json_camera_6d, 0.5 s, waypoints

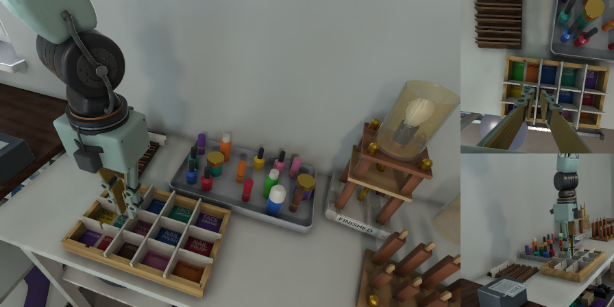R -230 116 586, -8 73 68, 95 26 -17, 17. Base. Camera 589, 9 -74 -67
{"arm": {"position": [-0.230, 0.116, 0.586], "rotation": [0.301, -0.628, 0.718, 0.950, 0.262, -0.170], "gripper": 0.017}, "base": [0.000, 0.000, 0.000]}

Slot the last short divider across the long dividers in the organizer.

{"arm": {"position": [-0.245, 0.051, 0.621], "rotation": [0.581, -0.507, 0.637, 0.809, 0.447, -0.382], "gripper": 0.017}, "base": [0.000, 0.000, 0.000]}
